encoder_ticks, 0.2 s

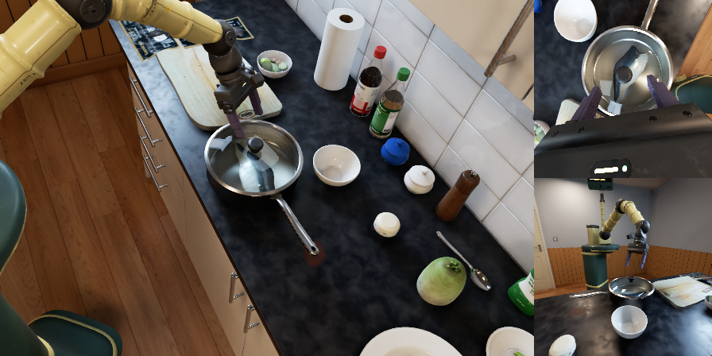R joints 30 54 -8 75 -24 43 -96, 542 -427 189, -8 -40 -91, -98 20 -1, 80. Torso joints 862. Camera -250 -633 1031, 60 11 -79, 30 -95 10
2388,2666,1961,2902,1780,2542,953,80,862

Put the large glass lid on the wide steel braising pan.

2380,2625,1967,2903,1784,2586,944,80,862
